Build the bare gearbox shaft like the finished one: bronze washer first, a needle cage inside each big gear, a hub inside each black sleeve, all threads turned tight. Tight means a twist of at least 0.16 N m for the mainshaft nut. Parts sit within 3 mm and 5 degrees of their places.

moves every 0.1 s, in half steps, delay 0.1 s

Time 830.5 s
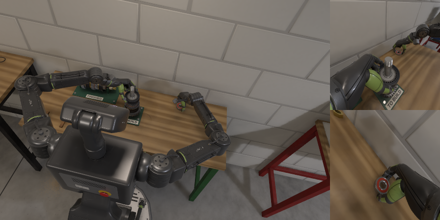C553 R554776468500600501479499598052t515511625i524579626m506577626r490540566l479539559e581715372 L478739451550580467442503419049t514495625i515408627m506455562r490456555l478458551e368706423

Rt503541489i498481496m500483494
Rt504545485i498478495m500480493r500500497l501500497
Rt504546484i498476494m500477492r500500497
Ri497475494r500500497l501501498
Rr500500497l500500498
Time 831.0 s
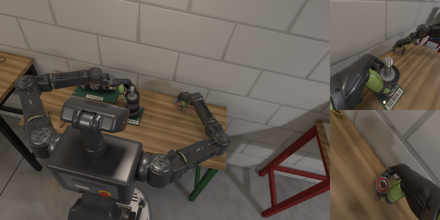C553 R554777468500600501479499598047t515515624i525578625m506577625r490540562l479539556e581716372 L479738451550580467442503419049t514495625i515408627m506455562r490456555l478458551e368706423

Rr500500497l500500498
hold
Rr500501497l500501498 Lt501485500i500512501
Lt500499500i500501500
Lt500502500i500498500
Rr499501499l500501499 L498498498i500498500
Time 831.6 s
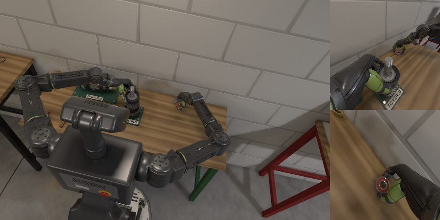C553 R554776468500600501479499598047t515515624i524578625m506577625r490540558l479540553e581715372 L479738451550580467442503419049t514496625i514408627m506455562r490456555l478458551e368706423

Lt501501500
hold
Rt505545484r500502499l500501499
hold
Li501502500
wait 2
R498480498 L487488505
R498462498 L471478516
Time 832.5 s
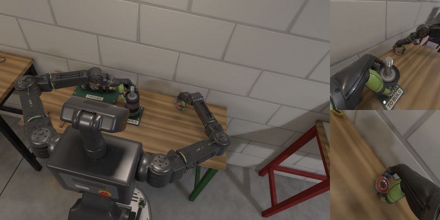C553 R554776468500600501479499598047t515515624i524578625m506577625r490543556l478542551e581715372 L478738451550580467442503419053t515498625i515406626m506455562r490456555l478458551e368706423

R489434496 L449464531
R478416492 L431456541t500497499i499502499m500502512r500503511l501503509
R461406488 L416458548503500504500t500491499i499508499e464482477
R443412483e501462506 L406470550504500507500t500490500i500508499m500500509
R431418482500498500500e495464515 L402484549506498511500t500488500i500509499
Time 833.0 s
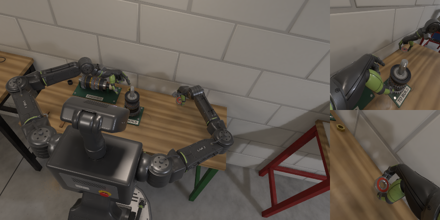C553 R552762468500600501480499598047t515515624i524578625m506577625r490543556l478542551e583710372 L467731458550580467442503419048t515496624i515408626m506457569r490459562l479460556e361703418

R426422481e492468518 L402498547509498514500t500496500i500511500
R424426479e488474521 L401508545510500516500t500498500i500505500
R426424479500498500500e487466525 L403506545512500516500t500498500i500504500
R426426479 L403508543511498514500
R426424477 L401508543512498516500i501504500r500500499
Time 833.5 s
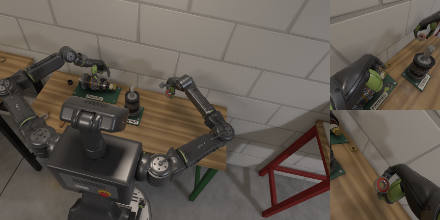C553 R531740462500600501479499598047t515515624i524578625m506577625r490543556l478542551e581701376 L437730473539589475442502418031t515485624i515422625m506456574r490459566l479461560e353701412

R426424479500498500500 L401508545510498516500t501489498i501514498m500500498r500500498l500500498
R426424479 L403508545510498516500t501495499i501505499m500500499r500500499l500500499
R426426479 L405508544510498516500t500502500i500496500m500500501r500500501l500500501
R424426477500498502500 L403508545512498516500i499492501m500500501
R422432478e478478521 L403508543512498516500e500494500
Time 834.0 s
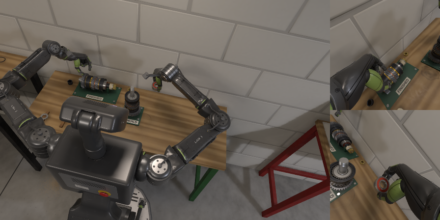C553 R511720457500600501478499597047t515515624i524578625m506577625r490543556l478542551e574691384 L410733486526595483444501417021t515479623i516429624m506456574r490460565l478461559e350701409

R417440474498498500500e452454535 L405510542512498516500e503492504
R413458473498498498500e446454536 L409516542512498518500
R413472475500498500500e448466533 L414528540512498520500
R428504478e459490527 L433546530512500518500
R448520484 L457558519509500514500
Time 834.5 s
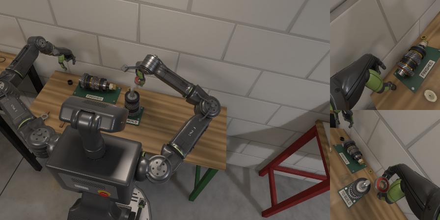C553 R491708452500600501476499597047t515515624i524578625m506577625r490543556l478542551e561681393 L386737497514599493445501417027t515483624i515424625m506456574r490459566l478461560e351701409

R473532489 L481570506509498512500
R491532494 L498578498509498512500
R499524496 L503576495
R501514496 L504566497
R502508498 L502550498
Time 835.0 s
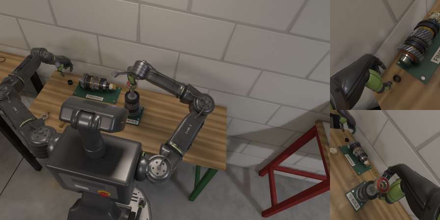C553 R481715449500600501476499597047t515515624i524578625m506577625r490543556l478542551e557683396 L378757501501600500445501416028t515483624i515424625m506456574r490459566l478461560e350707408

L504534497
R502496498 L504514497
hold
hold
hold
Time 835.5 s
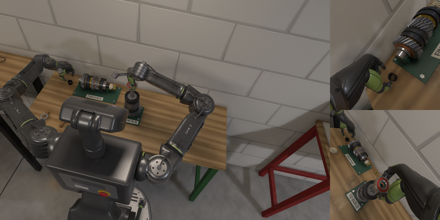C553 R481716449500600501476499597047t515515624i524578625m506577625r490543556l478542551e558684397 L378766501501600501445501416028t515483624i515424625m506456574r490459566l478461560e351711408

hold
hold
R504498497
L504496497
hold
R504496497
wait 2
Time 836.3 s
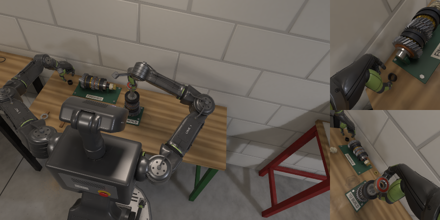C553 R481717449500600501476499597047t515515624i524578625m506577625r490543556l478542551e558684396 L378766501501600501445501416028t515483624i515424625m506456574r490459566l478461560e351711408

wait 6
R502498498
R504500499
R504506499
R504510497
R502512498
R502512498
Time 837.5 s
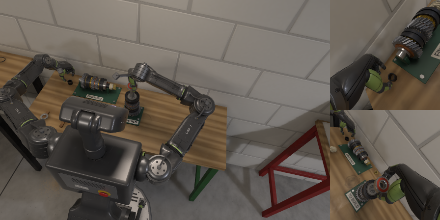C553 R481718449500600501476499597047t515515624i524578625m506577625r490543556l478542551e558685396 L378766501501600501445501416028t515483624i515424625m506456574r490459566l478461560e351711408

hold
R501500496
hold
hold
R502498498t503535490i498481497m499482495
Rt501512499i499494500m500494499
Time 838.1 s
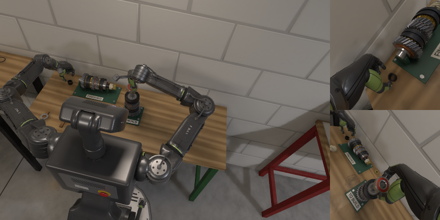C553 R481720449500600501476499597047t515515624i524578625m506577625r490543556l478542551e559686396 L378766501501600501445501416028t515483624i515424625m506456574r490459566l478461560e351711408

Rt500499500i500501500m500501500
Rt500497500i500503500m501503500
Rt500496500i500505500m500505500
Rt500492500i500509500m500509500r500498504l500498503
Rt500495500i500504500m500504500l500499503
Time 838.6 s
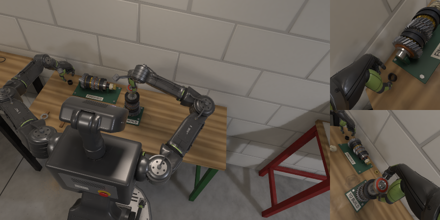C553 R481720449500600501476499597055t515511625i524582626m506580625r490543556l478542551e559686396 L378766501501600501445501416028t515483624i515424625m506456574r490459566l478461560e351711408

Rt500499500i499500500r500498507l501498505
Rt500503500r500500504l501499503
Rr500500504
R502496498i500499500l500500502
R502490498496500503500r500500502
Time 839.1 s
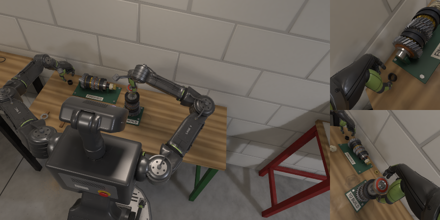C553 R481720449500600501476499597061t515508625i523585626m506585625r490541563l478540556e559686396 L378766501501600501445501416028t515483624i515424625m506456574r490459566l478461560e351711408

R500482498495500505500r500500502l500500502
R500480500495500505500
R502482500496500503500r500499501l501500501
R502490498496500503500
R502496498l500500501
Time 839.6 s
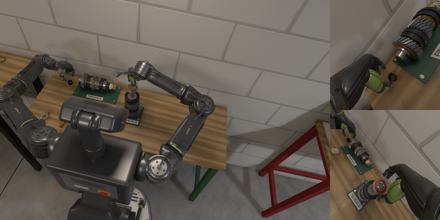C553 R481717450497600498476501597060t515509625i524584626m506585625r490541566l478540559e558685397 L378766501501600501445501416028t515483624i515424625m506456574r490459566l478461560e351711408

hold
Rt500505500i500495500m500494500
Rt500511500i500489500m500488500
Rt500511500i500488500m500488500
Rt500510500i500495500m500495500
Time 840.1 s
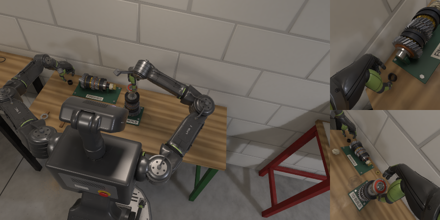C553 R481716450496600497476502597050t515514625i524579626m506578626r490540566l478540559e558685397 L378766501501600501445501416028t515483624i515424625m506456574r490459566l478461560e351711408

Rt500503500i500496500m500497500
Rt499500500i500499500m500499500
Rt500503499i500496499m500496499r500500499
Rt500501500i500499500m500499500r500501500
Rt500506499i500497499m500498499r500500499l501500499
Rt500501500i500501500m500501500r500500501l501499500
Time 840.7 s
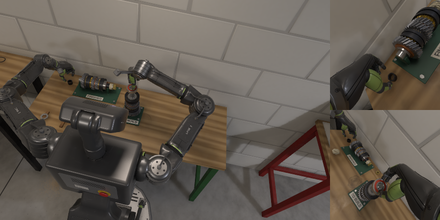C553 R481717450496600497476502597032t515523624i524570625m506570625r490540566l478540559e558685397 L378766501501600501445501416028t515483624i515424625m506456574r490459566l478461560e351711408

Ri500501500
hold
Rt500499500
Rt500499500
hold
R502506498
R502514498
R502522498
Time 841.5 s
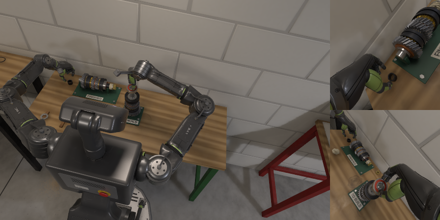C553 R481718450496600497476502597032t515524624i524570625m506570625r490540567l479539560e558685397 L378766501501600501445501416028t515483624i515424625m506456574r490459566l478461560e351711408

R501524496
R501530496
R501534496m500500501e504508499
R503534495t500504499i500499500r500500499e504508499
R503530495t501509499i500497500m500497500r500500497l500501498
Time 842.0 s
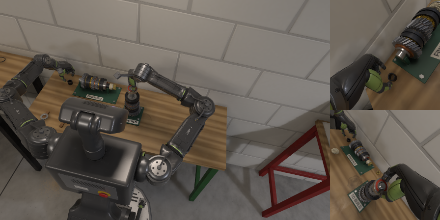C553 R481720450495600498476500597032t515523624i523570625m506570624r490540567l479539560e559687396 L378765501501600501445501416028t515483624i515424625m506456574r490459566l478461560e351711408

Rt501515497i499494499m500495499l500500497
Rr500500497l501500497
R501526496t500508498r500500497l501500497
R504534497t500503500i500498500m500499501r500500497
R504544497t500500501i501500501m500500501r500500497l500500498
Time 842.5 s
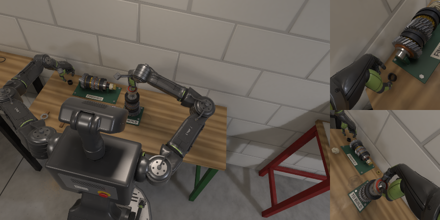C553 R481721449495600498476501597021t516530622i523566624m506566623r490540562l479539555e559687396 L378766501501600501445501416028t515483624i515424625m506456574r490459566l478461560e351711409

R504552497t500499501i501501501m500502501l500501498
R502556498t500498501i501502501r500501499l500501499
R502558498t500497501r499502500l500501500
R504562497t500497501i501503501m500503502r499501501l500500502
R504564499r500500502
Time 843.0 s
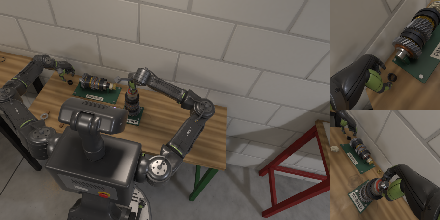C553 R481726449495600499476500597021t515530623i523565624m506566623r490541560l479540554e560690397 L378765500501600501445501416028t515483624i515424625m506456574r490459566l478461560e351711409

R504562499r500500502l500499502
R504558497t500497502i500504501r500500502l500499502
R504552497
R504544497r500500501
Rt500496501r500500501l501500501
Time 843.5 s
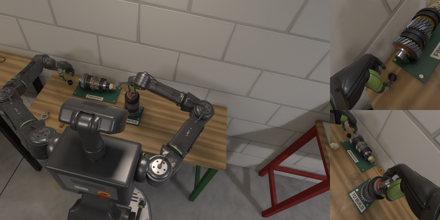C553 R481732449495600499475500597021t515529623i523566624m506566623r490541563l478539557e560694397 L378765500501600501445501416028t515483624i515424625m506456574r490459566l478461560e351711409

hold
R504542499
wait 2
R504526497t500496502i501505501m500505502r500500501l500500501
R504506497t500492502i501508501m500507502
R504474499t500489502i501510501m500510502r500500502l500500502
R504440499t500489501i500510501m500510502e494462499
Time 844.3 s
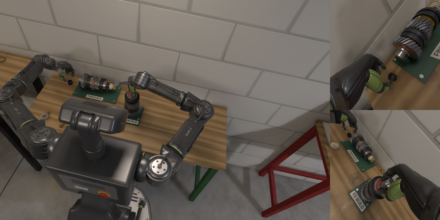C553 R481732449496600498476501597023t515529623i523566624m506567624r490541564l479539558e560693397 L378766500501600501445501416028t515483624i515424625m506456574r490459566l478461560e351711409

R501418496t500494500
R500420492i500502500
R501440494
R502460498
R502480500
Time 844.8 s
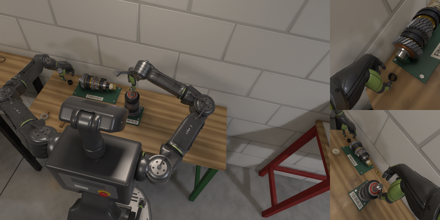C553 R481715449496600497476502597045t515517624i524577625m506577626r490541566l479539560e558684396 L378766501501600501445501416028t515483624i515424625m506456574r490459566l478461560e351710408

hold
hold
hold
hold
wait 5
L501508496
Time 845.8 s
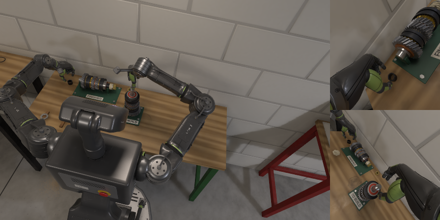C553 R481713449496600497476502597045t515517624i524577625m506577626r490541566l479539560e558683396 L378766501501600501445501416028t515483624i515424625m506456574r490459566l478461560e351710408

L499520494
L499530494
L501530496
L502526498
L502518498
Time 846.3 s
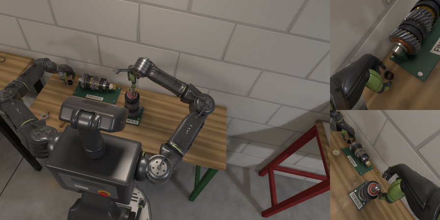C553 R481713449496600497476502597045t515517624i524577625m506577626r490541566l479539560e558683396 L378773500501600501445501416028t515483624i515424625m506456574r490459566l478461560e351713408

L501510496
hold
hold
Lt500495500i500504500
hold
Li500504500
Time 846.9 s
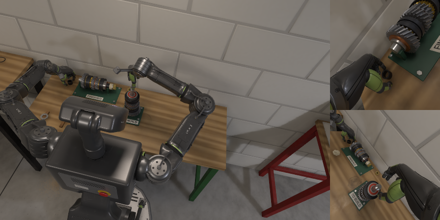C553 R481713449496600497476502597045t515517624i524577625m506577626r490541566l479539560e558683396 L378775500501600501445501416026t515482624i515425625m506456574r490459566l478461560e351714408

Lt500496500i500504500
Li500504500
Lt500497500i500504500
Lt500497500i500504500
Lt500497500i500504500
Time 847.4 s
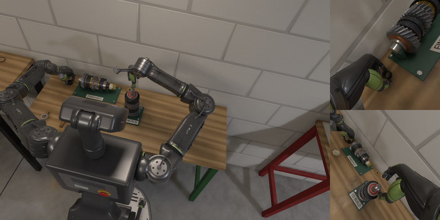C553 R481713449496600497476502597045t515517624i524577625m506577626r490541566l479539560e558683396 L378775500501600501445501416017t515476624i515430625m506456574r490459566l478461560e351714408

Lt500496500i500499500
Lt500492498i501509498m500500499r500500499l501500499
Lt502482495i503520494m500500497r500500497l501500497
Lt502474491i504528490
Lm500500497r500500497l501500497
Lt503473490i505527489m500500497r500500497l501500497
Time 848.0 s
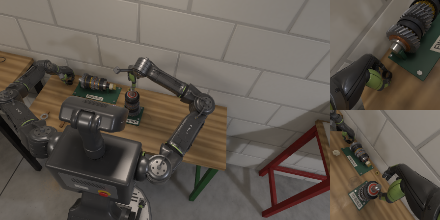C553 R481713449496600497476502597045t515517624i524577625m506577626r490541566l479539560e558683396 L378775500501600501445501416012t515473624i515434625m506456571r490460564l479461557e351714408

Li505527490m500500497
Li502527489m500500497r500500497l500500498
hold
R502496498 L502494500t507474491m500500497r500500497l500500498
R502480498 L502478500e498484500
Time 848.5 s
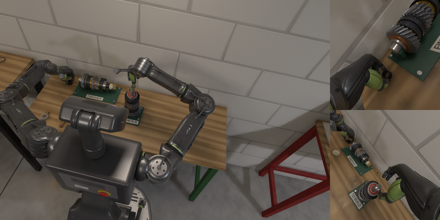C553 R481713449496600497476502597045t515517624i524577625m506577626r490541566l479539560e558683396 L378775500501600501445501416012t515472624i515434625m506456567r491460559l479461554e351714408

R504462497 L502456498t504473490m500500497r499499498l500499498e493476497
R517450492500500502500 L505426495
R534450485499500506500 L514404491t501473490m500499498l500499499
R565472478499502515500e555508462 L532396485r500499499l500499499
R590496473498504521500e580528442 L546400476
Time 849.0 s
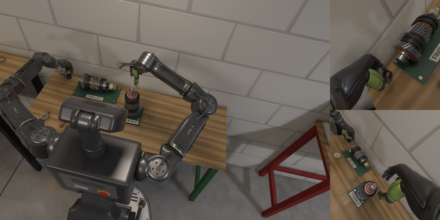C553 R485703448493600496476502597045t515517624i524577625m506577626r490541566l479539560e559680394 L379759499501600501445501416012t517472624i515434625m506456563r490459557l479460552e349708407

R608510467497504523500 L565410468
R611514464497504525500 L577424459500502502500t501473490r500498499l500499500
R611514464497504525500 L585436456
R611514464495504526500 L589442455
R611514464495504526500 L591446454500502498500
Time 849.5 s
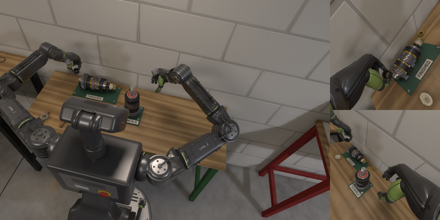C553 R513706439471595495480499598045t515517624i524577625m506577626r490541566l479539560e582691373 L398738490500600501445501417013t517472624i515434625m506455563r490457556l478458551e347701406

R609514465497504523500e544528397 L593448454
R599512467496504521500 L590448452e518476519
R586510472498504519500 L590448452e526474525
R563508481499502515500 L591446454500502500500t500473490e533472530
R540506487498502509500 L591448454e537470531
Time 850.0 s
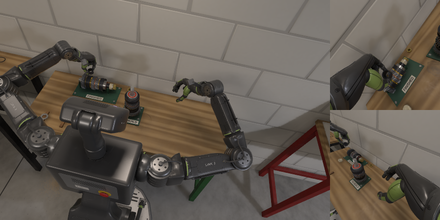C553 R538710431452587493484498599045t515517624i524577625m506577626r490541566l479539560e593699348 L423725478501600501444501417013t516472624i515434625m506455563r490457556l478458551e352695410

R517502492 L589448455e544470534
L588448453e550468534
R498496498 L588450453
L590452452500502500500
L594458452
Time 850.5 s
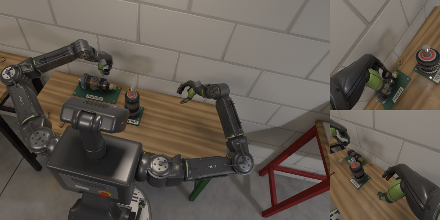C553 R542710430449586493484499599045t515517624i524577625m506577626r490541566l479539560e594700344 L445713467500600501443501418012t514472624i515434625m506455563r490457556l478458551e364687419

L596468449
L596480449500502498500e575468525
L592490450e576470521
L579508457
L559522467
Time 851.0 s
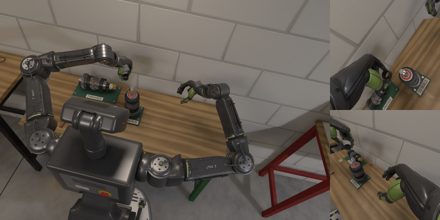C553 R542710430449586493484499599045t515517624i524577625m506577626r490541566l479539560e594700344 L473706453501600501442501419012t514472624i515434625m506455563r490457556l478458551e383678426

L531532481
L512534491
L501528496
L498518498
hold
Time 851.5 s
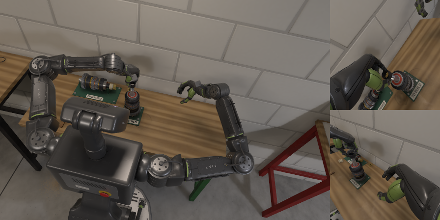C553 R542710430449586493484499599045t515517624i524577625m506577626r490541566l479539560e593700344 L480714450501600501442501419012t514472624i515434625m506455563r490457556l478458551e390680429

hold
L498498498t504473490
hold
R498498498
hold
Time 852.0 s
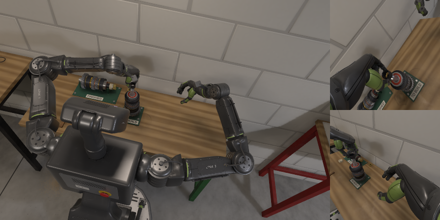C553 R542710430449586493484499599045t515517624i524577625m506577626r490541566l479539560e594700344 L480715450501600501442501419013t515472624i515434625m506455563r490457556l478458551e390681429

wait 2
R496498499 L496498499
R494498499 L493498497
hold
L496498499
hold
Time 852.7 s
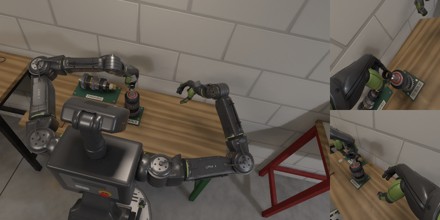C553 R541711430449586493484499599045t515517624i524577625m506577626r490541566l479539560e593700344 L480715450501600501442501419013t515472624i515434625m506455563r490457556l478458551e389681429

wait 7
L497500496
L497502495
L497506496
L498510498
L498514498
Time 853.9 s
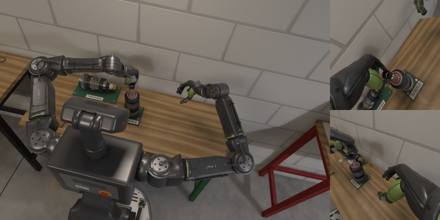C553 R541711430449586493484499599045t515517624i524577625m506577626r490541566l479539560e593700344 L480716450501600501442501419013t515472624i515434625m506455563r490457556l478458551e389682429

L498512498
L497510496
R498498498
L498508498
hold
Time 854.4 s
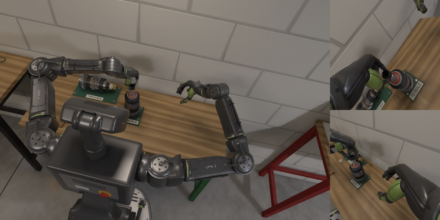C553 R541710430449586493484499599045t515517624i524577625m506577626r490541566l479539560e593700344 L480717450501600501442502419012t515472624i515434625m506455563r490457556l478458551e389683429

Lt501475491i504525491
L498504498t501478493i504522493
L498500498t501484496i503516496
Lt501495499i501506499
L497500496t500501500i499499500
Lt500503500i499497500
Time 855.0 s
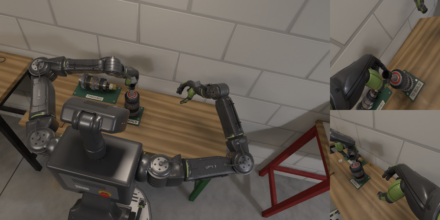C553 R541711430449586493484499599045t515517624i524577625m506577626r490541566l479539560e593700344 L480717450501600501442501418013t515473624i516434625m506455563r490457556l478458551e389683429

Lt500503500i500496500
hold
Lt500503500i500499500m500500501r500501501l500500501
Lt500502500m500501506r500502503l501502503
L498496498t500501500m500502507r500503504l500501503
